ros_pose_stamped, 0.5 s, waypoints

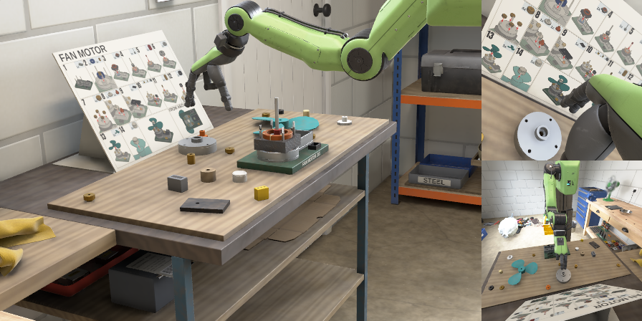R 669 -249 130, -2 0 -100, 97 -26 -2, 96, tips 15 -12 123, 24 105 125, 6 106 126, -10 40 66. Base. Camera -74 1239 491, 39 -87 -29, -92 -40 -4
pose: {position: {x: 0.6686, y: -0.2493, z: 0.1303}, orientation: {x: -0.792, y: -0.610, z: 0.005, w: 0.006}}
gripper: {position: 0.0960}
thumb: {thumb_x: 0.0149, thumb_y: -0.0121, thumb_z: 0.1229}
index: {index_x: 0.0238, index_y: 0.1047, index_z: 0.1247}
middle: {middle_x: 0.0061, middle_y: 0.1060, middle_z: 0.1256}
ring: {ring_x: -0.0099, ring_y: 0.0404, ring_z: 0.0656}
base: {forward: 0.0000, left: 0.0000, turn_left: 0.000}

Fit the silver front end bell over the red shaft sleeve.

pose: {position: {x: 0.7078, y: -0.2588, z: 0.1018}, orientation: {x: -0.790, y: -0.613, z: 0.002, w: 0.001}}
gripper: {position: 0.0958}
thumb: {thumb_x: 0.0150, thumb_y: -0.0122, thumb_z: 0.1228}
index: {index_x: 0.0233, index_y: 0.1058, index_z: 0.1244}
middle: {middle_x: 0.0060, middle_y: 0.1062, middle_z: 0.1256}
ring: {ring_x: -0.0099, ring_y: 0.0402, ring_z: 0.0652}
